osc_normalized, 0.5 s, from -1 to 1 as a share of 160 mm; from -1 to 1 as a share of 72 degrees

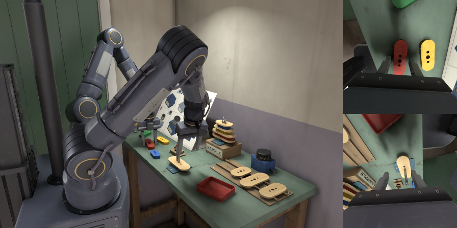R 431 12 110, 0 31 -95, -100 1 0, 62. L 358 338 21, 0 0 -100, 100 -4 0, 50. Base. Camera 68 -819 528, 32 90 -29, 94 -34 -2

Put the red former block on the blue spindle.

[0.459, -0.590, -0.040, -0.112, 0.040, -0.508, -0.05, 0.002, 0.001, -0.020, 0.000, 0.000, 0.000, 0.82, 0.000, 0.000, 0.000]
